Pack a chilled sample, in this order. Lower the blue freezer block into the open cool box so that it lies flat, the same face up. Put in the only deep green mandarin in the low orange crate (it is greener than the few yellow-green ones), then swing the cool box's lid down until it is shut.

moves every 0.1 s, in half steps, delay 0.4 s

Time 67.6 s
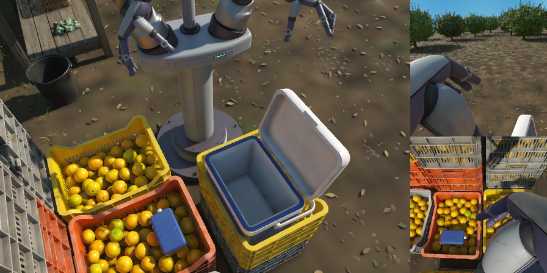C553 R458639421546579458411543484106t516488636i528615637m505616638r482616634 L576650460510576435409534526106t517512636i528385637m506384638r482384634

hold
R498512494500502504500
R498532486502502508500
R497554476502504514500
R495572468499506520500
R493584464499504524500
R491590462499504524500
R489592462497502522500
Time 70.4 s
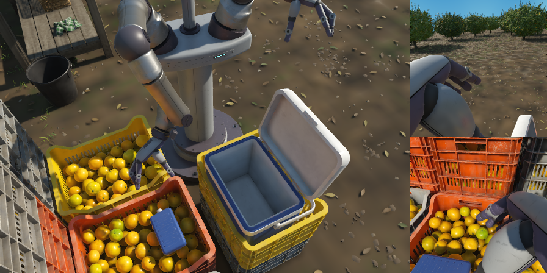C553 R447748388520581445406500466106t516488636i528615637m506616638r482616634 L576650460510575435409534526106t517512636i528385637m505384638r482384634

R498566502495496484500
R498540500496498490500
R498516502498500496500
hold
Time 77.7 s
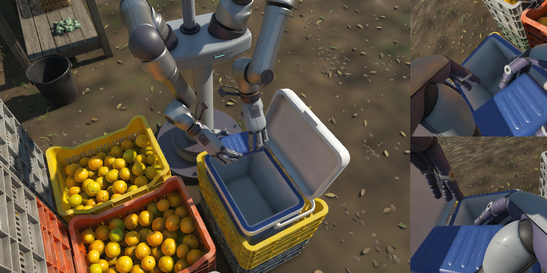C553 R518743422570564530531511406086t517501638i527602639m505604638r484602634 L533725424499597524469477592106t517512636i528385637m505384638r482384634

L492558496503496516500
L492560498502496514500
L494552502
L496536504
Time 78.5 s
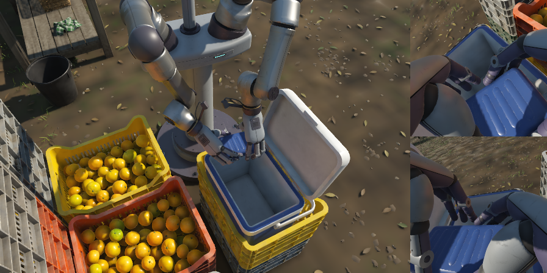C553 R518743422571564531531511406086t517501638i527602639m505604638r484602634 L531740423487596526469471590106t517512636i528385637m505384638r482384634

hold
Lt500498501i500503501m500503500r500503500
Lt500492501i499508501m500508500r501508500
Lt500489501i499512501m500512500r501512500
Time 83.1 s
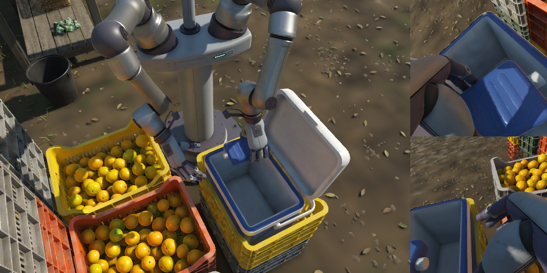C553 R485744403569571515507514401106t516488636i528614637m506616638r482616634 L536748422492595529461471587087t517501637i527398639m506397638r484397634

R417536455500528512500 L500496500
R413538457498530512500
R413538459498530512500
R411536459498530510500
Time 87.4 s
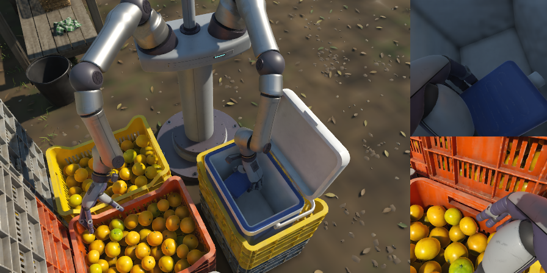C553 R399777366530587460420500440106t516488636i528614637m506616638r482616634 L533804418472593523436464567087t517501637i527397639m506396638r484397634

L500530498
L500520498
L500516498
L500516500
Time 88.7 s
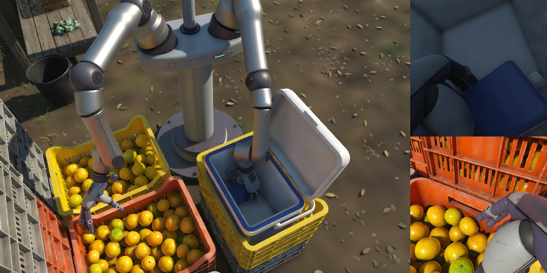C553 R399777366530587460420500440106t516488636i528614637m505616638r482616634 L533826418472593522435465568087t516501637i527397639m505396638r484397634

Rr505434460
Rr503464466
Rr501488482
Rr500495490
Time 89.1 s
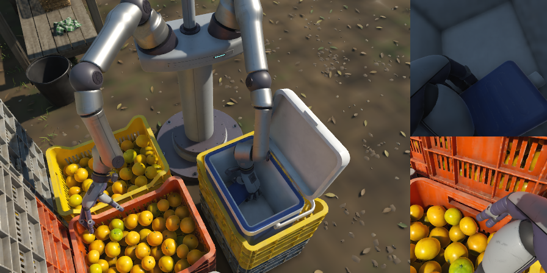C553 R399777366530587460420500440106t516488636i528614637m506616638r485584634 L533826418471593522436464567087t516501637i527397639m505396638r484397634

R500502500t500502501i500498501m500497500r500497491 Lt499474500i499514501m500509500r501506501
R500510496t500508501i499492501m500491500r500498493 Lt500491501i500505501m500503500r500502500
R500518492498496498500t500512501i499489501m500488500 Lt500501500i500499500m500499500r500499500
R502528488498494498500t500512501i499489500m500488500 L500492498t500501500i500499500m500499500r500499500
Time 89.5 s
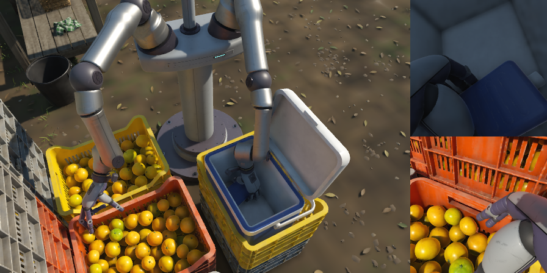C553 R399777366530587460420500440106t516488636i528615637m505616638r489533596 L533826418471593522436464568087t516501637i527397639m506396638r484397634

R502536488500492498500i499490500m500488500 L500486498t500501500i500498500m500498500r500498500
R502542486500490498500i499490500m500490500 L500482500t500504500i500496500m500495500r500495500
R502548488498490498500t500503498i500496500m500495500 L498476502500500500500t500506500i501494500m500493500r499492500
R504548490498492500500t500506499i500497500m500497500 L500462500
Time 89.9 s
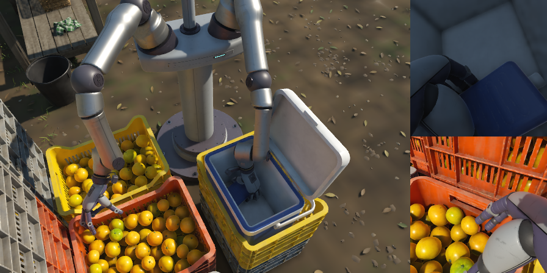C553 R399780364532586460421501438095t516495637i528606638m505606638r489531588 L533826418471593522436464567090t517503637i527396639m506395638r483396634

R504544492500494500500t500503500i500498500 L500444498
R504534494t500504500 L500424498t500501500i500499499r500499500
R504526496i500499500m500497500r500500499 L500410500
R504518498t500501500m500499500r500499500 L500402500
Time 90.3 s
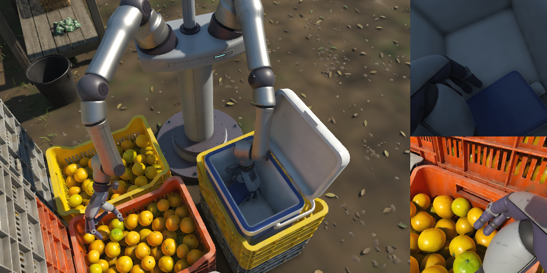C553 R400790362536586463426501433077t517503637i527597638m505596638r489531588 L533821417471593522435465568100t516507637i528391639m505390638r483390634

R502514498t500501500m500498500r500499500 L502402502
R502514498t500507500i500497500m500497500r500499497 L502404502
R502512498t500501500i500501500m500500499r500501500 L500404500
R502510498t500504500i500498500m500499500r500500499 L500404500
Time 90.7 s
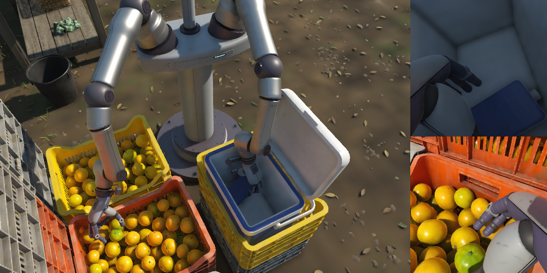C553 R401797361536586464427502431070t517508637i526595638m506594638r489531588 L533804417471593521435465568103t516509637i528389638m506388638r483388634

R502512498t500497500i500501500m500503500r500501502 L500402500
R500512498 L500402500
R500510498t500502500i500499500m500497500 L500402500
R502506500t500508500i499494500m500490500 L500406500
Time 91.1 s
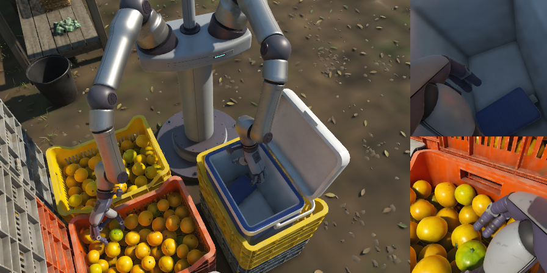C553 R401799360536586463427502431066t517511637i526594638m506592638r489530587 L533782417471594521435465568104t516509637i528389638m506388638r483388634

Rt500511500i499490500m500488500 L500412500
R502502500500498500500t500511500i499490500m500488500 L500428500
Rt500498500i499489500m500495500 L500446500
Ri499488500m500495500 L500474500
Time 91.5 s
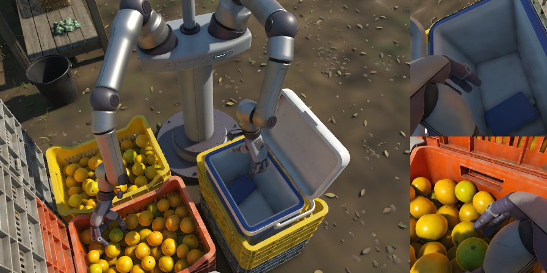C553 R401802360536586463427501431066t517511637i526594638m506592638r489531588 L533761417471593521435465568104t516509637i528389638m506388638r483388634

Rt500502499i500499499m500499499 L500492500
R500502502t501511499i500499499m500495499r500499497
Rt501516498i500499499m500493498r500498495 L500500500500500498500
Ri500496499m500492498
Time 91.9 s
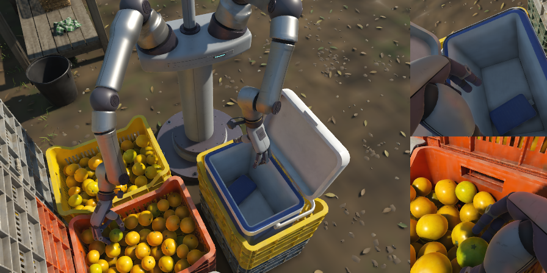C553 R401802360536586463428501431050t516516637i525584639m506580638r489531588 L533747417471593521435465568104t516509637i528389638m505388638r483388634

Rt500514498m500490498r500499495
R500500498i500496499m500490497r500499495
Ri500497500r500499495
Rr500499495
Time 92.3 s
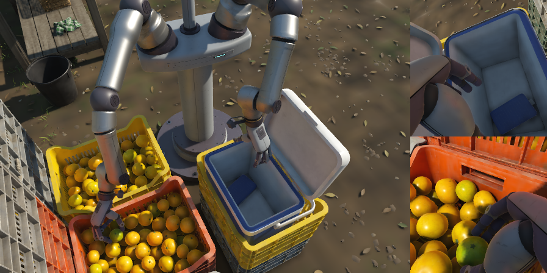C553 R401802360537586464428501431045t517519637i525581638m506580638r489530585 L533747418472594522435465568104t516509637i528389638m506388638r483388634

Rr500499495
Rr500499495
Rr500500495
hold
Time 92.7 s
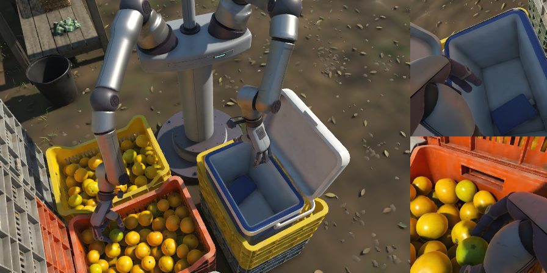C553 R401802360537586464428501431044t517519637i525579637m506579638r489528579 L533747418472594522435465568104t516509637i528389638m505388638r483388634

Rr500500497
hold
hold
L500502500
hold
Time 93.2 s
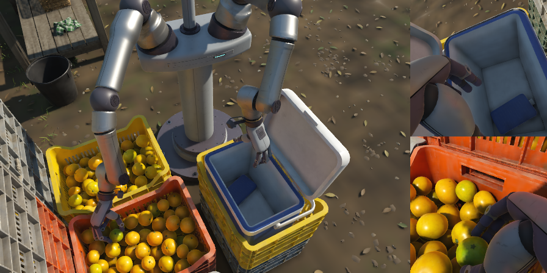C553 R401802360537586464428501431044t517519637i525579638m505579638r489528572 L533747418472594522435465568104t516509637i528389638m506388638r483388634

hold
Rt499514497
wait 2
R500492502 L506480492498500498500
R500484504 L513458484494500496500
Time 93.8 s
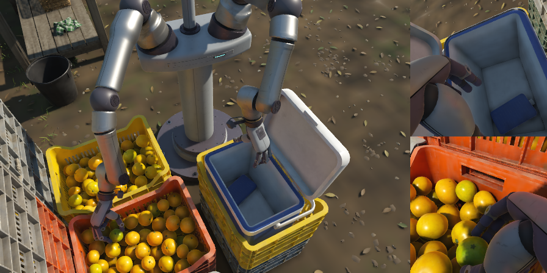C553 R401802360537586464428501431044t517519637i525579638m506579638r489527571 L533747418472594522435465568104t516509637i528389638m506388638r483388634

R500472506 L519434479492500494500
R502462508 L525418477490500494500
R504438512 L531408477490500492500
R505420516 L533406483490498490500
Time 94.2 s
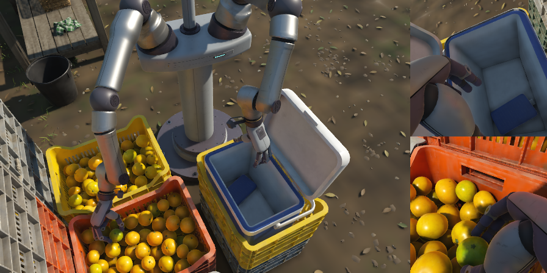C553 R401801360537586464428501431044t517519636i525579638m505579638r489527571 L534746417473594521435466568104t516509637i528389638m506388638r483388634

R513406520502498502500 L538404489490496490500
R529410525506494504500 L542408495492496492500
R561432524510486510500 L552412504494494492500
R589460521513480516500 L558416512494492492500
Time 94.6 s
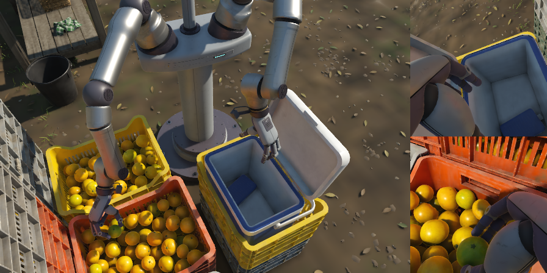C553 R402793362536586463428501431044t517519636i525579638m506579638r489527571 L539729412477596515433474570104t516509637i528389638m505388638r483388634

R603476518515476519500 L565426522496488490500
R605482518515474519500 L571434530500486490500
R603482518513474518500 L577450539502486492500
R603478520513474516500 L583460545504484492500
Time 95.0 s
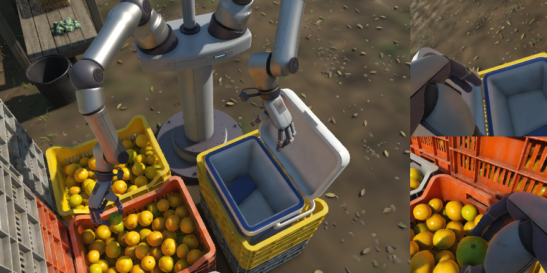C553 R409775367534588468431500428044t517519636i525579638m506579638r489527571 L549709411484598508429483569104t516509637i528389638m505388638r483388634

R603474522514474514500 L582472549506482494500
R601474523512472514500 L582482555508480494500
R601474525512472512500 L582490559510480494500
R599472527512472512500 L582494561510480494500
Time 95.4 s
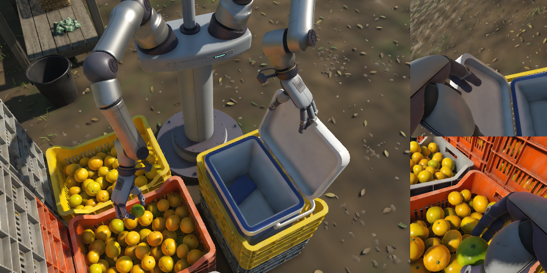C553 R431770371525595483445500416044t517519636i525579638m505579638r489527571 L564695417490599505422489562104t516509637i528389638m505388638r483388634

R599470529510470510500 L580498563510478494500
R599472533510470510500 L578498565510478492500
R597476535510470508500 L574498565510480492500
R595476535510470508500 L568496562510480494500
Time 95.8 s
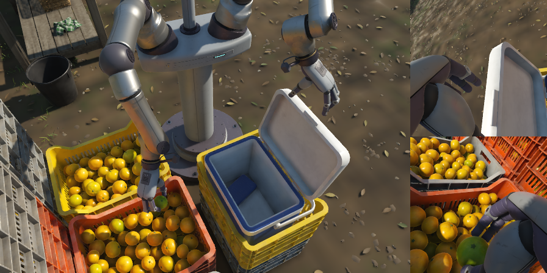C553 R452765377517599496463502407044t517519636i525579638m506579638r489527571 L582690429493599509414489549104t516509637i528389638m506388638r483388634

R597476537510470506500 L556496554508482494500
R597480541510470506500 L541496539506488496500
R594484545510470506500 L521500521504494498500
R594484547508468504500 L508500506
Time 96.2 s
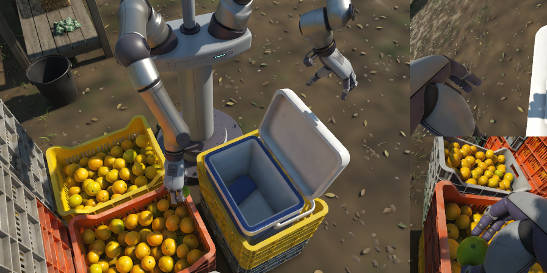C553 R474759384508599506483507402044t517519636i525579638m505579638r489527571 L599689444495599515406490534104t516509637i528389638m505388638r483388634

R590488547508468504500
R592492551508468504500
R588496553508470502500
R580500553508470500500
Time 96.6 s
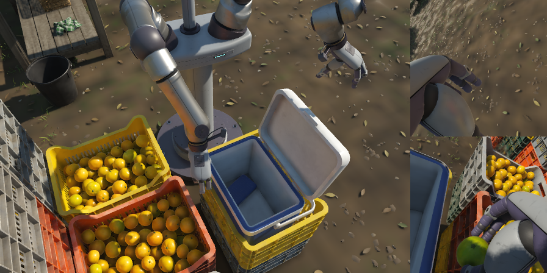C553 R495755394500599514505514401044t517519636i525579638m505579638r489527571 L609689453496598519403491524104t516509637i528389638m506388638r483388634

R567502544508474500500
R547504534506482500500
R525502517502490500500
hold
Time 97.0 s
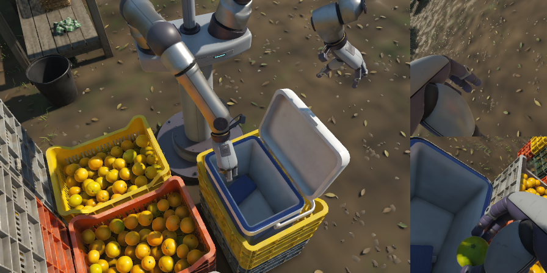C553 R514753405493598519527520406044t517519636i525579638m506579638r489527571 L609689453496598520403491524104t516509637i528389638m506388638r483388634

Rt499513498m500489496
hold
R498504500
R496520496498498500500
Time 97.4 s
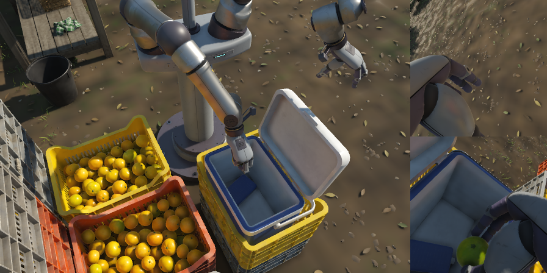C553 R525753412489597521540524412044t517519636i525579638m506579638r489527571 L609689453496598520403491524104t516509637i528389638m506388638r483388634

R492542492496498500500
R490566492496496500500
R492584492496496500500
R494596496
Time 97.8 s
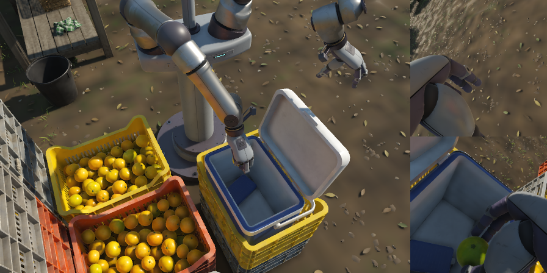C553 R525753412489597521540524412044t516519636i525579638m506579638r489527571 L609689453496598520403491524104t516509637i528389638m506388638r483388634

R498598498
R500600498
R502600498498500500500
R502600498
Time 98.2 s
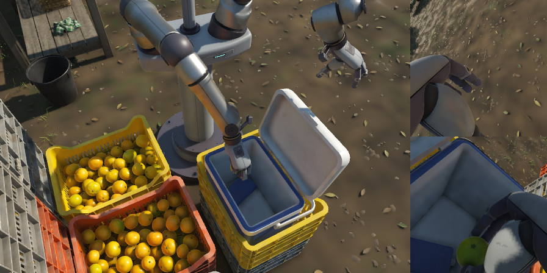C553 R523767410489598518543521412044t516519636i525579638m505579638r489527571 L609689453496598520403491524104t516509637i528389638m505388638r483388634

R502602498
R502598498
R500590498
R500570498
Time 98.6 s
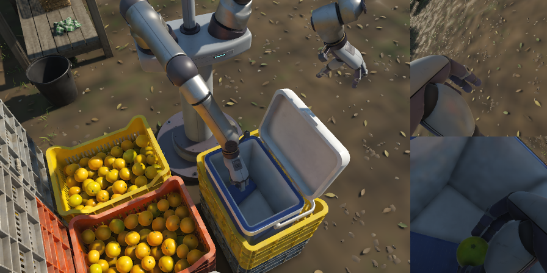C553 R523789410488598518543521412044t516519636i525579638m506579638r489527571 L609689453496598520403491524104t516509637i528389638m505388638r483388634

R502548498
R502530496
R500520498
R500516498
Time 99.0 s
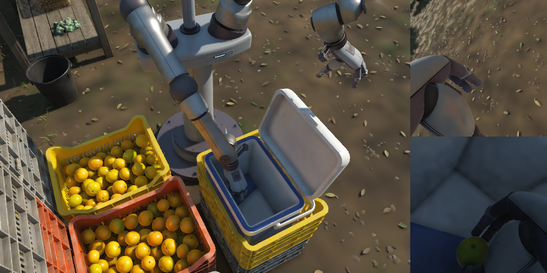C553 R523810410488598518543522412044t516519636i525579638m505579638r489527571 L609689453496598520403491524104t516509637i528389638m506388638r483388634

R502514500
R502508500
Rt499510499m500492498
Rt500503500i500499500m500497499
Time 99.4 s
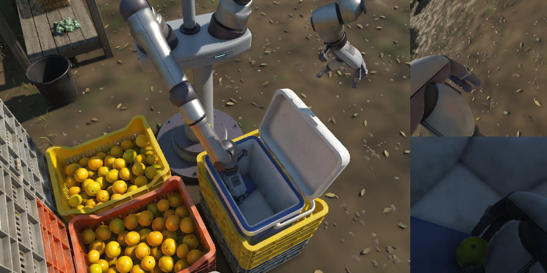C553 R523817410488598518543521412044t516519636i525579638m506579638r489527571 L609689453496598520403491524104t516509637i528389638m506388638r483388634

Rt500499500i500501500m500501500
Rt500499500i500502500m500502500
Rt500499500i500503500m500502500
Rt500498500i500503500m500502500
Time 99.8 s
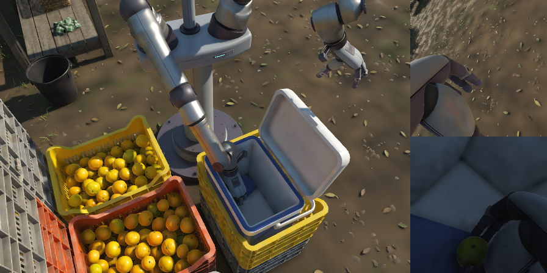C553 R523819410488598518543521412044t516519637i525579638m505579638r489527571 L609689453496598520403491524104t516509637i528389638m506388638r483388634

Rt500495500i501507500m500507500r500500503
Rt500492500i501510500m500511500r500501510
Rt500494500r500501511
Rr500502510
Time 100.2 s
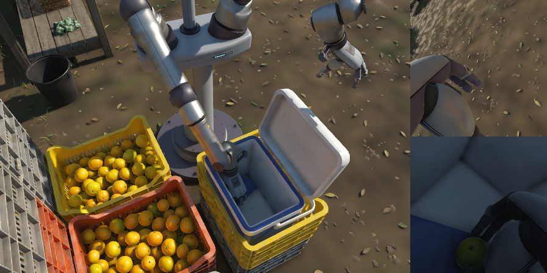C553 R523819410489598518543521412047t516517637i525581638m506581638r489527571 L609689453496598520403491524104t516509637i528389638m505388638r483388634

Ri500502500r500502508
Rr500502506
hold
Rr500501502
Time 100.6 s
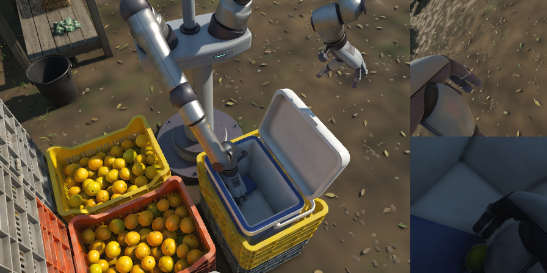C553 R523819410489598518543521412064t516511637i526590638m506591638r489528579 L609689453496598520403491524104t516509637i528389638m505388638r483388634

hold
hold
R500494500 L490486500494494498500t500495500i499506500m500505500r500505500
R500488498 L478470501486488498500
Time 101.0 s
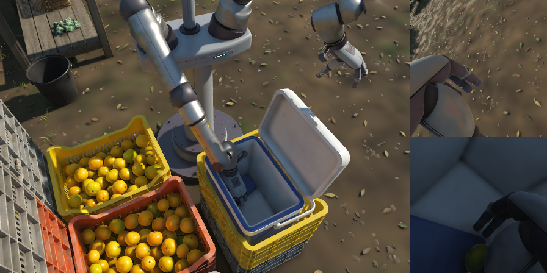C553 R523819410489598518543521412066t516510637i526592638m505592638r489531588 L609689453496598520403491524104t516509637i528389638m505388638r483388634

R500480498498500500500 L464458505480484499500t500495500i499506500m500505500r500505500
R498474500 L454456508476480501500t500499500i500501500m500501500r500504500
R500454498 L446460510474476503500t500495501i500504501m500502500
R500432500 L439468514476474505500t500498500i500501500m500502500
R500412500 L437480518478474507500t500497500i500502500m500501500
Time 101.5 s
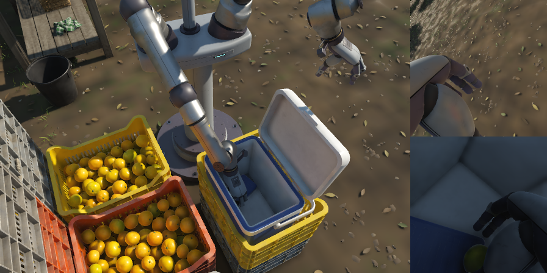C553 R523818410489598517543521412066t516510637i526592638m505592638r489531588 L605685453496599513402494519094t517504637i527394638m505392638r483392634

R500398500 L435490520478472509500t500494500i500504500m500502500
R500394502 L435500524482472511500t500501500i500498500m500501500
R498392502 L431508528484470513500i500498500
R498394502 L433520532486470512500
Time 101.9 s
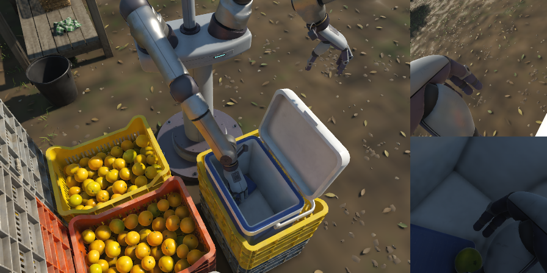C553 R523806410489598516543519412067t516510637i526592638m505592638r489531588 L593677455493599492400494502088t517501637i527397638m506394638r483395634

R498394502502500502500 L437530536488470512500
R498394502 L443536540492472510500
R494398502 L451542540494474506500
R478402495502502506500 L459550543496476502500
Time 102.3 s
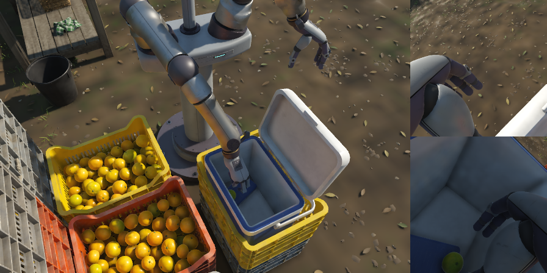C553 R523783409489598516543519412067t516510637i526592638m506592638r489531588 L578677459489596476403484482088t516501637i527396638m505395638r483395634

R458412491502506508500 L468554545498480500500
R433432484502510512500 L479556541500486496500
R417448481502514514500 L487560538500492492500
R409458481501516516500 L495562530500502490500
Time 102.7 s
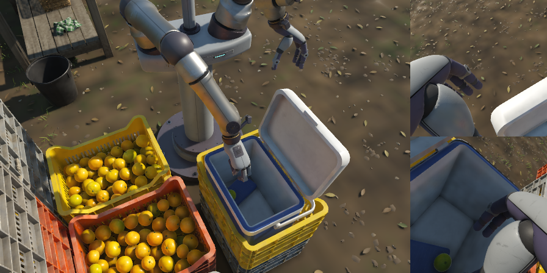C553 R522761410488598516543520412067t516510637i526592638m506592638r489531588 L566686467490594467409478464089t516501637i527396638m505395638r483395634

R407460483501516516500 L503564520498510488500
R407462483501514516500 L506562504496520488500
R404460485501514516500 L506558490494526490500
R406458487501516516500 L509548472488528494500
